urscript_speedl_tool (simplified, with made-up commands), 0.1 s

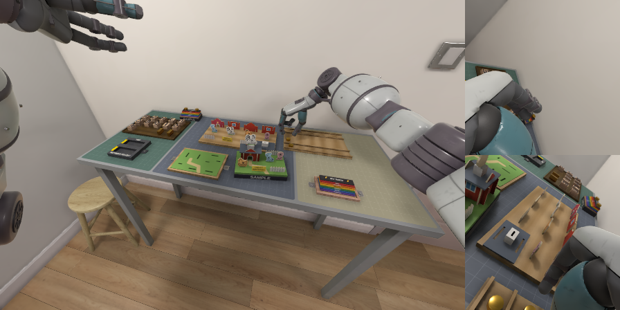R 264 404 693, -1 100 0, -97 -1 25, 15, tips 21 33 154, 23 83 155, 9 54 93. L -227 9 444, 72 21 66, 69 -33 -64, 119, tips 21 14 152, 30 -130 154, 6 -130 154. Base. Camera 455, 0 62 79, 100 0 0

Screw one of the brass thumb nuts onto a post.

right: speedl(in_tool([0.010, -0.043, 0.032, 0.07, -0.02, -0.03]), a=5)
right: rq_move(223)
right: set_thumb([0.000, 0.000, 0.000])
right: set_index([0.000, 0.000, 0.000])
right: set_middle([0.000, 0.000, 0.000])
left: speedl(in_tool([0.000, 0.000, 0.000, 0.00, 0.00, 0.00]), a=5)
left: rq_move(0)
left: set_thumb([0.000, 0.000, 0.000])
left: set_index([0.000, 0.000, 0.000])
left: set_middle([0.000, 0.000, 0.000])
set_base([0.000, 0.000, 0.00])
